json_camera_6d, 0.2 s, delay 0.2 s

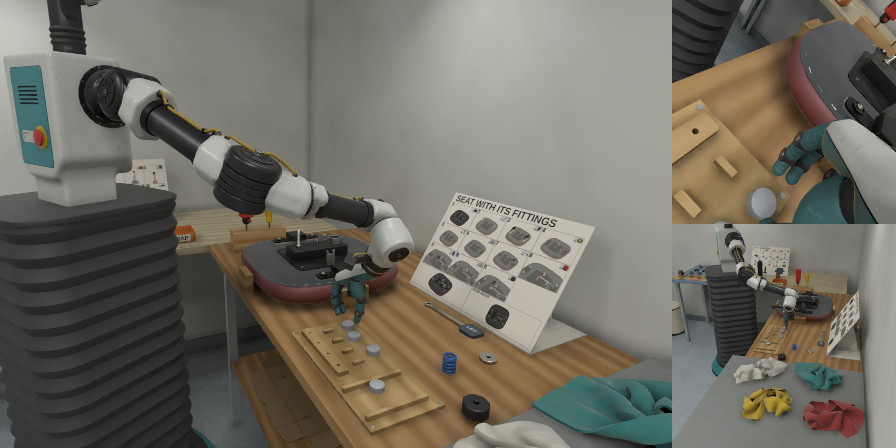R 29 204 977, -2 97 26, -66 -21 72, 38, tips 15 20 125, 24 73 125, 6 74 125, -10 40 66, -21 39 60. Base. Camera 473, 2 -97 -26
{"arm": {"position": [0.029, 0.204, 0.977], "rotation": [-0.747, 0.154, -0.647, -0.665, -0.206, 0.718], "gripper": 0.038, "thumb": [0.015, 0.020, 0.125], "index": [0.024, 0.073, 0.125], "middle": [0.006, 0.074, 0.125], "ring": [-0.010, 0.040, 0.066], "little": [-0.021, 0.039, 0.060]}, "base": [0.000, 0.000, 0.000]}

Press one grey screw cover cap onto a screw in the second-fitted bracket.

{"arm": {"position": [0.027, 0.225, 0.981], "rotation": [-0.747, 0.154, -0.647, -0.665, -0.205, 0.718], "gripper": 0.038, "thumb": [0.015, 0.020, 0.125], "index": [0.024, 0.074, 0.126], "middle": [0.006, 0.074, 0.126], "ring": [-0.010, 0.040, 0.067], "little": [-0.021, 0.040, 0.059]}, "base": [0.000, 0.000, -0.001]}
